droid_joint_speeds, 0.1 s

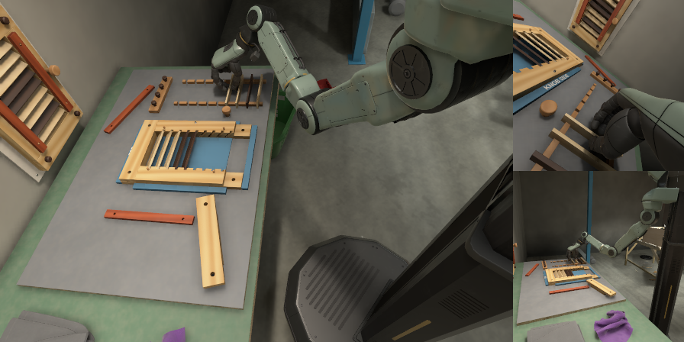R joints 24 35 78 33 -89 -52, 721 -144 51, 4 3 -100, 82 57 5, 13, tips 19 40 149, 31 72 150, 9 72 150, -13 49 79. Torso joints 576. Base. Camera 16 401 746, 44 -38 -81, -74 -66 -10

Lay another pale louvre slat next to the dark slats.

[-0.01, 0.00, -0.01, 0.00, 0.02, 0.00, 0.88, 0.000, 0.000, 0.000, 0.000, 0.000, 0.000, 0.000, 0.000, 0.000, 0.000, 0.000, 0.000, 0.000, 0.000, 0.000, 0.00]
